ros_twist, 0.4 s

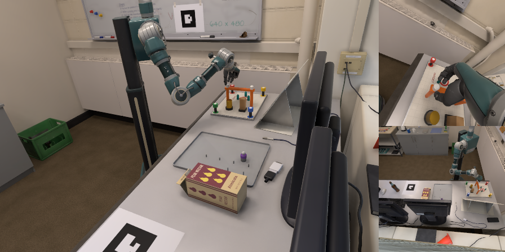R 472 -79 898, -12 15 -98, 66 75 4, 30, tips 16 25 124, 24 70 125, 6 69 125, -10 42 58, -22 41 53. Base. Camera 174 -1490 1420, 2 87 -49, 99 -8 -10

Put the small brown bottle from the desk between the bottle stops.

twist: {linear: {x: 0.048, y: -0.187, z: 0.103}, angular: {x: -0.07, y: -0.05, z: -0.34}}
gripper: {position: 0.047}
thumb: {thumb_x: -0.001, thumb_y: -0.004, thumb_z: 0.002}
index: {index_x: 0.000, index_y: 0.005, index_z: 0.002}
middle: {middle_x: 0.003, middle_y: 0.006, middle_z: 0.000}
ring: {ring_x: 0.000, ring_y: 0.001, ring_z: 0.003}
little: {little_x: 0.002, little_y: -0.004, little_z: 0.011}
cmd_vel: {linear: {x: 0.000, y: 0.000}, angular: {z: 0.000}}
